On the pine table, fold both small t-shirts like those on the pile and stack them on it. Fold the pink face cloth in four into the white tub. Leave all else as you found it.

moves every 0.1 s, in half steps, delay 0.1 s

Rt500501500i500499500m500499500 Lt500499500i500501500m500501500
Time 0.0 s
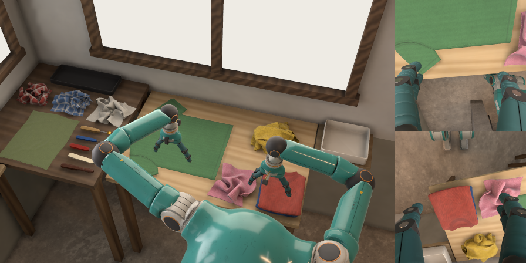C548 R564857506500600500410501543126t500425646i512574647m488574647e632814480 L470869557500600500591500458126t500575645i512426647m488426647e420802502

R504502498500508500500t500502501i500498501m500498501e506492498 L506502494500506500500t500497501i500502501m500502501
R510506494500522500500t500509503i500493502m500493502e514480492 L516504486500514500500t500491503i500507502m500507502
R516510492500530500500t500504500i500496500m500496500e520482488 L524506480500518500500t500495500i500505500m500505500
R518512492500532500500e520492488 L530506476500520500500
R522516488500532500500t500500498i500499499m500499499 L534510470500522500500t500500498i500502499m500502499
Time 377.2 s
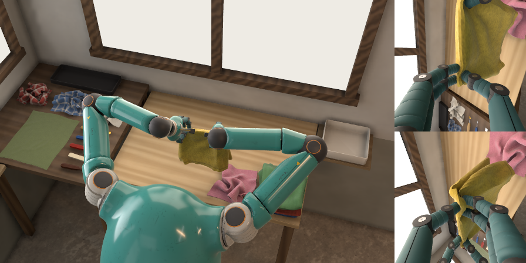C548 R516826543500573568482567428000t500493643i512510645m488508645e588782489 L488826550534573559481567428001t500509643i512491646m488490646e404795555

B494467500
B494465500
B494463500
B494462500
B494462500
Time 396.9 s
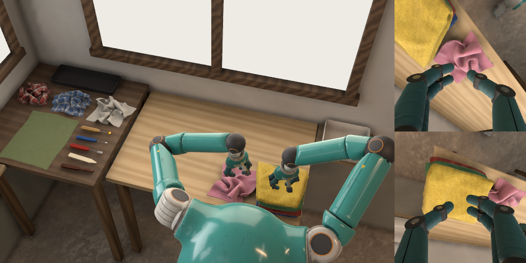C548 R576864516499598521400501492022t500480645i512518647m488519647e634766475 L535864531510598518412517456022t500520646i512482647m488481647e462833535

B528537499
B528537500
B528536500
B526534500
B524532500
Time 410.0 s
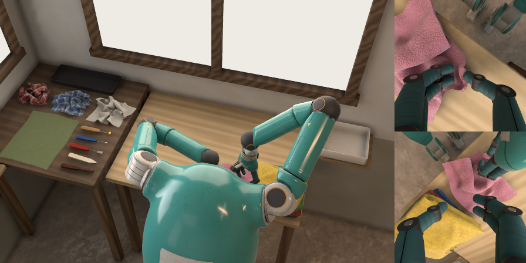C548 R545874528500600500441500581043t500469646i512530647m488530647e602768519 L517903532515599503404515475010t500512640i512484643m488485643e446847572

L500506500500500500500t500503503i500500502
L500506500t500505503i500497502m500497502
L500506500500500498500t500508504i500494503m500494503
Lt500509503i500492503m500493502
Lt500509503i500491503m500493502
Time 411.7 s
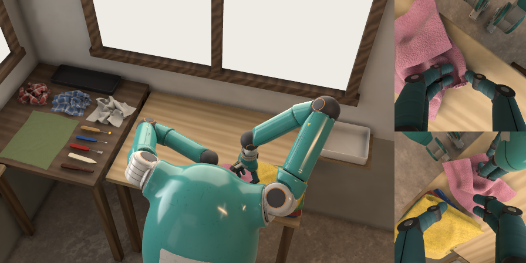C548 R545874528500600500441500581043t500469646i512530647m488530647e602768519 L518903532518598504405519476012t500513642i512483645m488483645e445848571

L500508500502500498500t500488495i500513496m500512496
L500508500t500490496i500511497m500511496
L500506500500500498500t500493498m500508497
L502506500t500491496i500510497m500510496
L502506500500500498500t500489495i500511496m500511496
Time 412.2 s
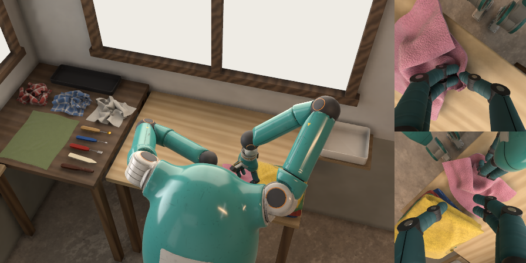C548 R545874528500600500441500581043t500469646i512530647m488530647e602768519 L519903532521598505405521476000t500507641i512490643m488490644e444848571

L504506500t500488495i500512496m500512496
L502506500500500498500t500488494
L502506502t500488494i500512496m500511496
L502506502t500487493m500511495
Li500512495
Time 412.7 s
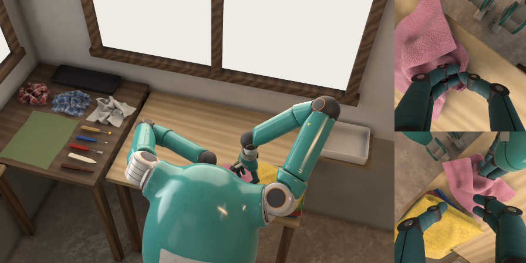C548 R545874528500600500441500581043t500469646i512530647m488530647e602768519 L519903532522597505406523476000t500506641i512491644m488492644e443848571

Lm500511495
Li500512495
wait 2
L498498502500500506500
L494488504498500508500
L490478506498500510500
L486472506498500510500t500487494i500513495
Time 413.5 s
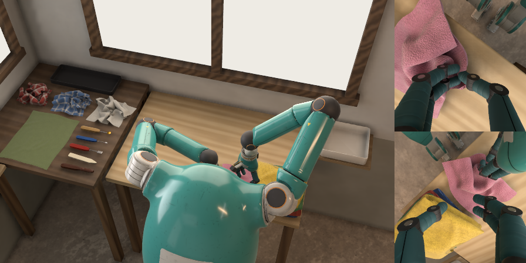C548 R545874528500600500441500581043t500469646i512530647m488530647e602768519 L518901533519598504405519476000t500504641i512491644m488497642e445847572

L486470506498500510500t500488494
L482474506498500510500m500506498
L476480512498500508500t500487494i500514494m500507498
L470488516m500507497
L462492520498500504500t500487493i500515493m500508496
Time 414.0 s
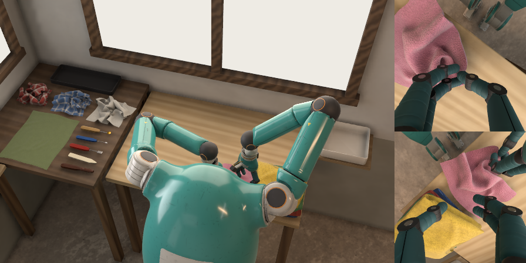C548 R545874528500600500441500581043t500469646i512530647m488530647e602768519 L512895536511599503404511476000t500503641i512491645m488498643e442840574

L458492524498500506500t500487493i500516493
L456492526e448470498
L452492528500500504500
L450492530498500506500t500486492i500517493m500509496
L452494528498500506500
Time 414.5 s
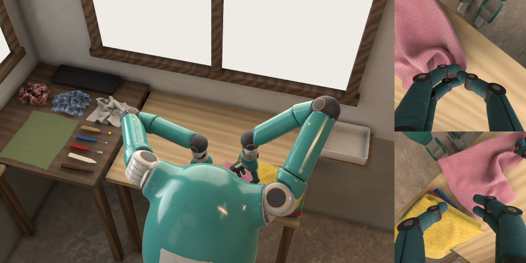C548 R545874528500600500441500581043t500469646i512530647m488530647e602768519 L501893542507600502403507475000t500503642i512491646m488498643e430834573

L454494528498500506500
L456494528i500517492
L458494526500500504500t500486492m500509496
L462496522500500506500
L470496518
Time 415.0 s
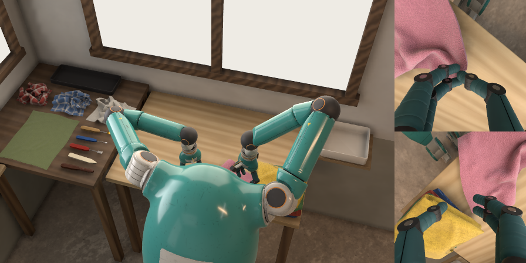C548 R545874528500600500441500581043t500469646i512530647m488530647e602768519 L489891550502600501403503475000t500503642i512492646m488498643e416828570

L476496516498500504500
L486498508
hold
hold
hold
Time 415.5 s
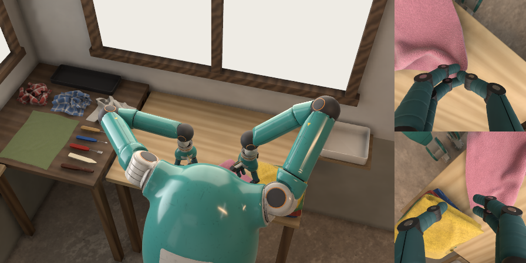C548 R545874528500600500441500581043t500469646i512530647m488530647e602768519 L484890552500600500403500475000t500503642i512492646m488499643e411825568

hold
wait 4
R494502502500504500500t500499500 L500500508500506500500
R486502506500510500500i500501500m500501500 L498500514500514500500
R480504508500514500500 L498500520500516500500
R478504510500514500500 L498500522500516500500
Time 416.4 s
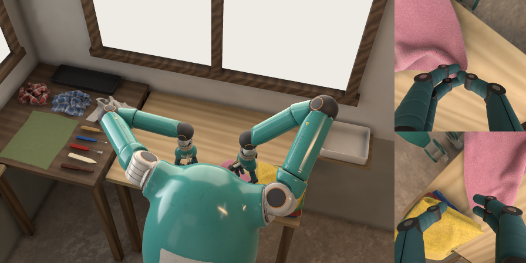C548 R543874529500600500445500584044t500469646i512530647m488530647e600768520 L484890554500600500402500482000t500503642i512492646m488499643e411824567

R476504510500514502500 L496500526500516500500
R474504510500514502500 L496502530500516500500
R470506512500518500500 L498502530500516500500
R466508514502520500500 L498500532500518500500t500486492
R460510518502520500500e454502522 L496500534500518500500
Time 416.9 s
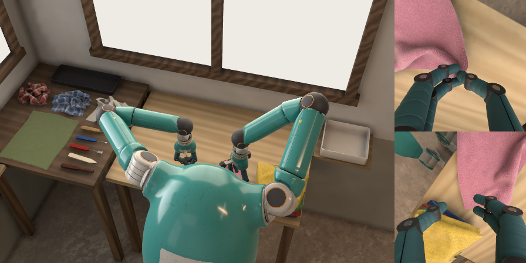C548 R536876532500600500458500591045t500468646i512530647m488530647e594769525 L484891561500600500400500497000t500502642i512492646m488499643e409822567

R458512518502520502500 L496500534500516500500i500517492
R456512518502522502500 L496500534500516500500
R456512518502522502500 L498500532500516500500t500486492
R456510518502520500500 L498500532500516500500m500510495
R456510518504520500500 L498500530500516500500
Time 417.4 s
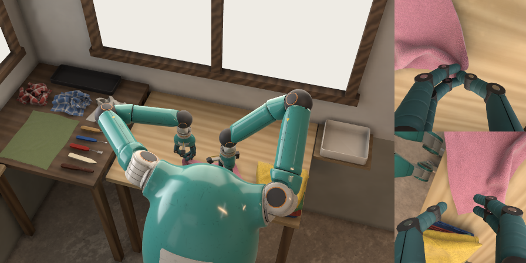C548 R524879537500600502477498597045t500468646i512530647m488530647e582771530 L483891571500600500401500512000t500502642i512492646m488498643e409821566

R460510516504520502500 L498500528502516500500
R464508514502520502500e464502508 L498500524502516500500
R470508512502520500500 L498500520500518500500
R476506510502520500500 L498500516500516500500t500486492
R488504506502512502500 L498500508500510500500
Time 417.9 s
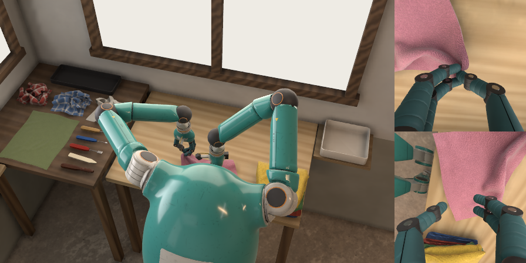C548 R514881541500600505497495600045t500468646i512530647m488530647e569773534 L482891578500600500404500529000t500502641i512493646m488498643e409820567

hold
R502500500500500500500
hold
hold
R508502502500490500500 L502502508500502500500
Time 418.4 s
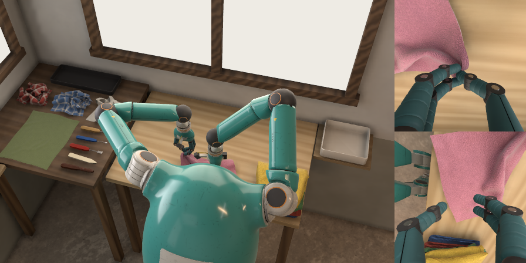C548 R514882542500600505499495600045t500468646i512530647m488530647e569773534 L482891578500600500405500530000t500502641i512493646m488498643e409820567

R516504506500480500500 L504504518500504500500
R524506510500476500500 L506506528500506500500e510498506
R528506512500474500500 L506506532500506500500i500516492e512498508
R532506514500474500500 L508508534500506500500t500486492i500516492e514502508
R536506514500476500500 L508508536500506500500
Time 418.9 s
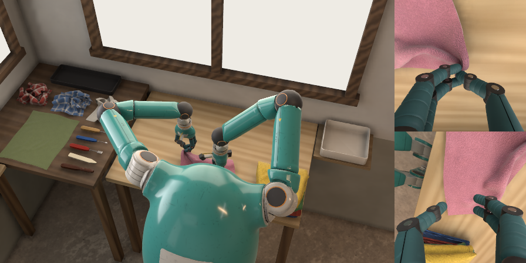C548 R519883544499600505480495598045t500468646i512530647m488530647e575775534 L483892584500600500406500534000t500501641i512495646m488498643e411820568

R536506516502476500500 L508508538500506500500m500511495
R536510514500476500500 L508512534500506500500
R532508514500476500500 L506518530500506500500
R530504514500476500500 L504524528i500510495
R526504512500474498500e520502496 L504526522500504500500
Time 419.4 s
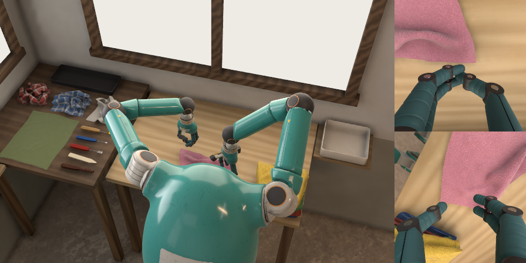C548 R529885548497600505456495590045t500468646i512530647m488530647e586778533 L485897594500600500408500540000t500500641i512500643m488498644e416823570

R520504508500476498500 L504524518502504500500m500512494
R510502504500486500500 L502514510t500489494i500508496m500510495
L502504504500502500500t500495497i500503498m500505498
Lt500501501i500498501m500500501
L500500500t500506502i500494502m500496502
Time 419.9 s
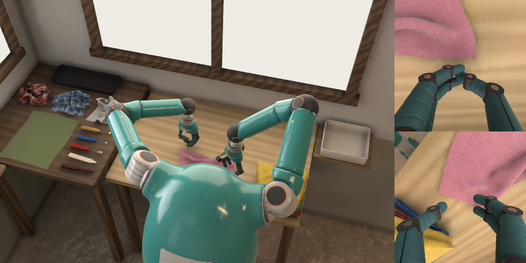C548 R532885549497600504446495584045t500468646i512530647m488530647e588778532 L486900596499600500409500542000t500501642i512499644m488497645e418825571

hold
Rt500499500i500501500m500501500 L500498500500498500500
R500502498500494500500 L500484494500492500500t500506502i500494502m500497501
R498506498500490500500t500498500i500502500m500502500 L498472488500484500500t500508502i500493502m500494501
R498508496500488500500 L498466482500480500500t500512502i500489501m500489501
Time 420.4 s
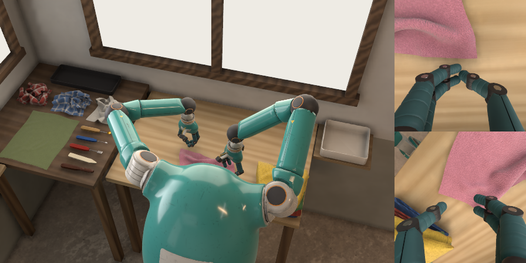C548 R532886549497600504444495583046t500468646i512531647m488531647e588778532 L486898596500600500408500538000t500507643i512493646m488493646e417825570

R498510496500486500500t500498500i500502500m500502500 L498468478500476500500t500508502i500493501m500493501
R496512496500486500500 L498480470500470498500t500509501i500491500m500491500
R496514496500488500500t500498500i500502500m500502500 L500496460500466498500t500505500i500495500m500496500
R496514494500488500500 L502504450500464500500t500506500i500494500m500493500
R496514494500488500500i500502500 L504504446500462500500m500496500
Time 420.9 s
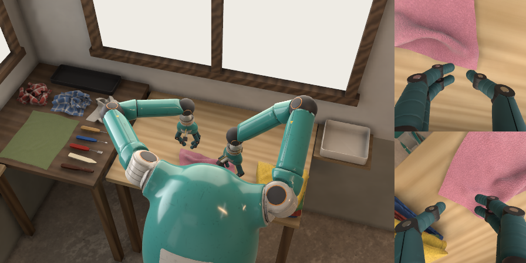C548 R531889548497600503435495576051t500465646i512533647m488533647e588781533 L486893587501600500401501512020t500520645i512482647m488482647e414822569

R496514494500486500500t500499500m500501500 L504504440500462500500t500505500i500495500m500495500
R496514494500486500500t500498500i500502500m500502500 L504504438500462500500
R496512494500488500500 L504506436500462500500t500505500i500495500m500495500
R496512494500488498500t500498500m500502500 L506506434500462500500
R496512496500488498500i500501500 L506506434500462500500t500505500i500495500m500494500
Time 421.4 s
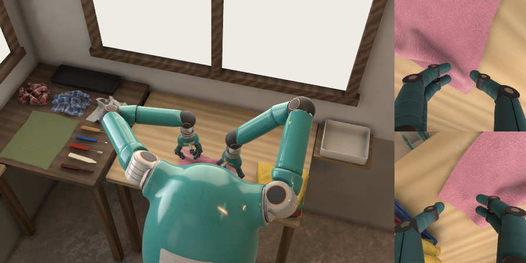C548 R530893546497600503425496566055t500463645i512535647m488535647e586784535 L487894569501600501403501474034t500527645i512475647m488475647e412825568

R498510496500488500500i500502500m500502500 L506504436500462498500t500503500m500496500
R498508496500488500500t500499500 L506504438500462498500t500505500i500495500m500494500e510512502
R498508496500488500500i500501500 L506504442500462500500t500503500m500497500
R498504500500492500500 L506504446500462500500t500506500i500494500m500495500
R500502500 L506506452500462500500t500503500i500496500
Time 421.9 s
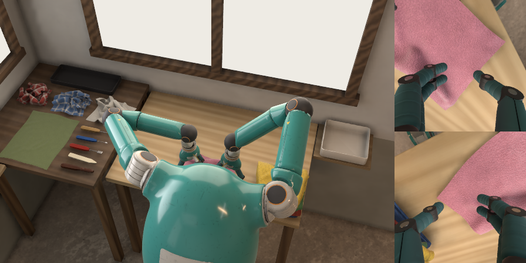C548 R529895545497600502419496559057t500462645i512537647m488537647e585785536 L488895554501600501416502445045t500532645i512469647m488469647e414828568

L504504460500462500500t500506500i500494500m500494500
L502502468500464498500t500504500
L500500482500476498500
hold
hold
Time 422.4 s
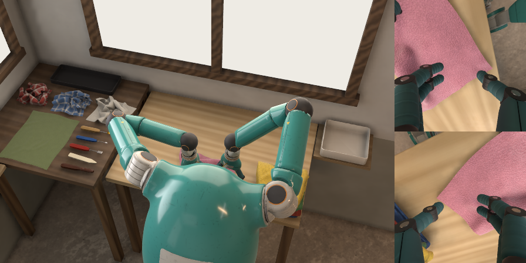C548 R529895545497600502419496558057t500462645i512537647m488537647e585786536 L489895546502600502435502424057t500538645i512463647m488463647e417834568

hold
R498510500 L496510492500504500500
R498522502500502500500e486514508 L490522486500508500500
R498530502e482518510 L486528482502510498500
R498528502500502498500 L486528484502510498500e480556470
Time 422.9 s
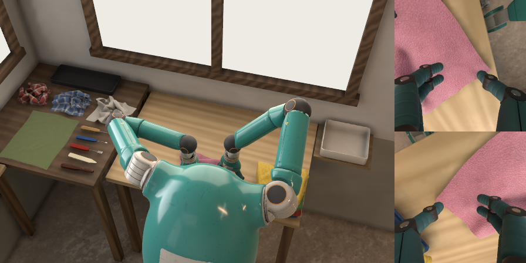C548 R529898545497600502419496559057t500462645i512537647m488537647e584787537 L488898544502600502432502426057t500538645i512463647m488463647e416835568

R498522500 L492522490e482560468
R500518500 L496518496500502500500e492536482
R500512500 L500510500e498510494
R502510500t500501500i500499500m500499500 L500510500t500499500i500501500m500501500
R500506500t500504499i500497499m500496499 Lt500496499i500504499m500503499
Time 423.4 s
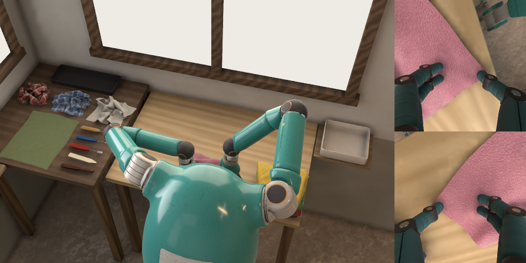C548 R529903545498600502420497559057t500462645i512537647m488537647e582791539 L486903542503600503430504429057t500538645i512463647m488463647e413845563

R500506500500500502500t500508499i500494499m500494499 Lt500492499i500507499m500506499
R498506502t500513498i500490498m500490498 L502506502t500487498i500510498m500510498
Rt500516497i500487498m500488498 L502504502t500484497i500513498m500513498
R498504502t500514497i500488498m500489498 L502504502502500498500t500487498i500512498m500511499
R498504502502500502500t500507500i500493500m500493500 L502502502t500494499i500508499
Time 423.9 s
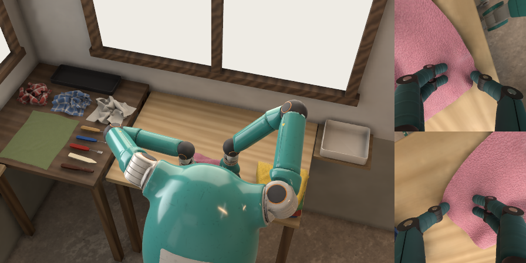C548 R528903545497600502420496559033t500476643i512526645m488527645e582791539 L487903542503600503430504429033t500524643i512473645m488473645e413845563

R498502502t500502501 L500502502t500499501i500505500
R500500502t500499502 L502502502
R500502504t500497502i500501501m500500501 L502502502t500503502i500501501m500500501
R498502504500502502500t500494502i500503501m500502501 Lt500505502i500498501m500498501
Rt500492502i500505501m500504501 L502502504502500498500t500507502i500496501m500496501
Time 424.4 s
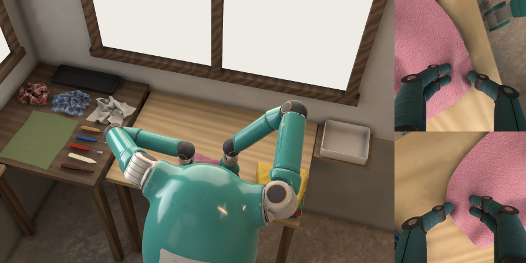C548 R528903546496600503420495560028t500479644i512523646m488524646e582791539 L487903543504600504430505429027t500521644i512477645m488477645e413845563

R498504502502500502500t500494502i500503501m500502501 Lt500506502i500497501m500497501
Rt500494502m500502501 Lt500505502i500497501
R500506502t500496502i500501501 L500504502m500498501
R500506502t500501500i500497499m500497499 L502504502t500499500i500502500m500502500
R500506502t500506499i500494499m500493498 Lt500494499i500506499m500506499
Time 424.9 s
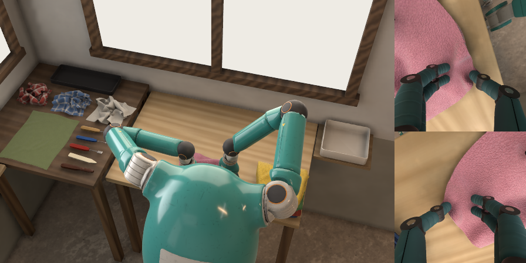C548 R527903546495600504420494560032t500476644i512526647m488526647e582791539 L488903543504600504430506429032t500524645i512475646m488475646e413845563

Rt500508498i500493498m500492498 L500504502t500492498i500508498m500508498
R500506502502500502500 L500504502502500498500
Rt500503500i500497500 Lt500497500i500503500m500503500
R500502500t500499501m500499500 Lt500500501m500501501
Rt500497502i500500501m500500501 Lt500502502i500500501m500500501
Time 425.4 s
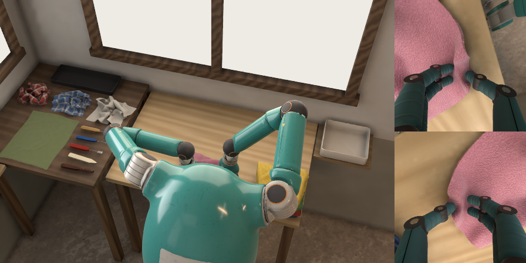C548 R527903547495600505420493560019t500483643i512519646m488520646e582792539 L488903544505600505430507429019t500517644i512481646m488481646e413845563

Ri500501501
Rt500497502
R500504500t500496502 Lt500503501i500499500m500499500
R500504500500500502500m500501500 L500504502i500499501m500499501
Rt500495503m500501501 Lt500504502
R500504500t500497502i500498500m500499500 L502504502502500498500t500502502i500501501m500501501
R498506502502500502500t500501501m500497500 Lt500499500i500502500m500502500
Rt500507498i500493498m500492498 Lt500492498i500506498m500506498
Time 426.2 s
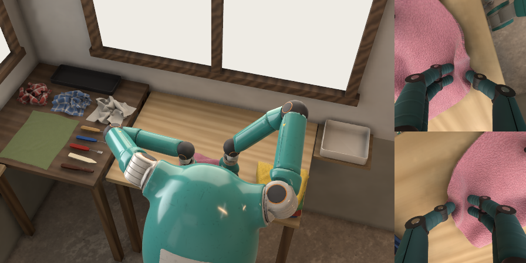C548 R527903547494600505420492560020t500483644i512520646m488520646e583791539 L488903544506600506430508429020t500518644i512481646m488481646e413845562

Rt500514495i500489496m500488496 L502506502502498498500t500487495i500511496m500511496
R498506502500500502500t500517493i500486495m500485495 L502504504t500485494i500512496m500512496
Ri500488496 Lt500486494i500513496m500512496
R498500502502500502500t500511496i500489497m500490497 L500502502t500487494i500513495m500511496
Rt500512494i500488496m500489496 Lt500486493i500513495m500511496
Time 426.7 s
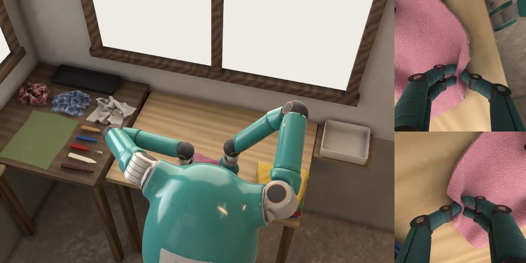C548 R526904547492600506420490559001t500493641i512511644m488510644e583792539 L489904544507600507430510429004t500509642i512487645m488489644e413846562

Rt500513494i500488496m500488496 L502502502t500485493i500514495m500511496
Rt500514493i500487495m500488495 Lm500511496
Rm500488495 Lm500512496
Ri500487495m500488495 Li500514495
Rt500515493 L500502500t500484492m500512495
Rm500487495 Lm500512495
Ri500486494 L500502500i500515494
Rt500515492m500486494
Rt500516492i500485494 Lm500513495
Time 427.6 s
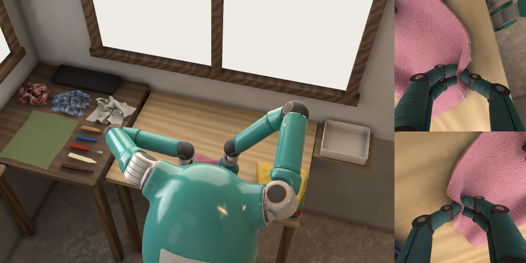C548 R526903547492599506420490559000t500493642i512510645m488509645e583792539 L489903545507600507430510429003t500509643i512488645m488490645e413846562

R500500502 L500500502500502500500
R504490508498504500500 L502490510500504500500
R508478514498508498500 L506476520500508500500
R512464518498510498500t500516491 L510464528498510502500t500483491
R514456520498510498500m500485493 L510458532498510502500
R516454522498510498500i500485493 L510454536498508502500
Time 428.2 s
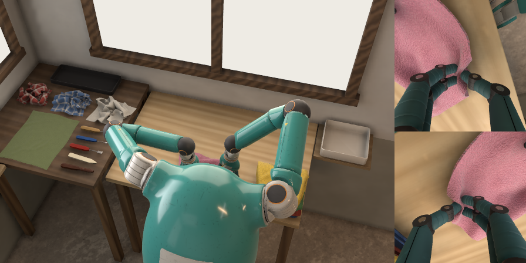C548 R528899550493600505423491563000t500493643i512510645m488509645e585789537 L490899548507600506427509433003t500509643i512488645m488490645e414842564

R516454522498508496500 L510452536498508502500
R516450520498510498500e516466482 L512448534498510502500
R516446516500512500500 L512446530498512502500
R514444514500512500500 L512446530500512500500
R514444514500510500500 L512444530500512500500
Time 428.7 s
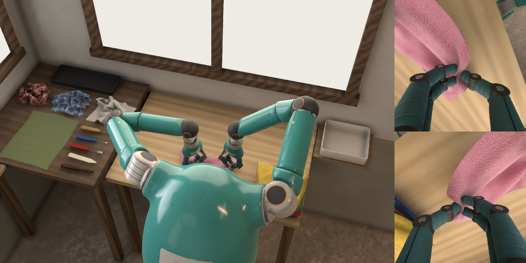C548 R532886555495600505429493570000t500493643i512510645m488509645e590780532 L493886557506600504421507439002t500509643i512488645m488490645e416832569

R514444514500512498500 L512442530500512500500
R514442512500512498500e514466476 L512440528500512500500
R514440510500512500500e514466474 L510440526500512500500
R514440506500512500500e516470474 L510440524500512500500
R512436500498510500500e516470472 L510436518500510502500
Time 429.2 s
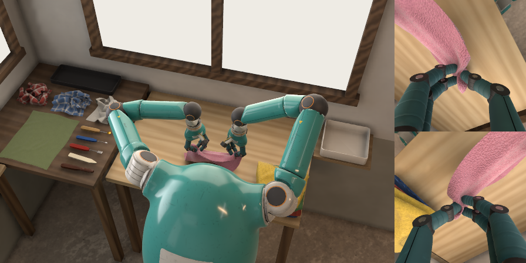C548 R536868559496600506438493578000t500493643i512510645m488509645e596771525 L496868566507600503414507449002t500509643i512488645m488491645e419821572

R512430496500510500500 L510430512500510500500
R512428494500510500500 L510428508500510500500e516452508
R512428492500508498500 L510426508500510500500e514434504
R510436494498508498500 L510436506500510502500e514444504
R508448496498508500500 L508450504500508502500
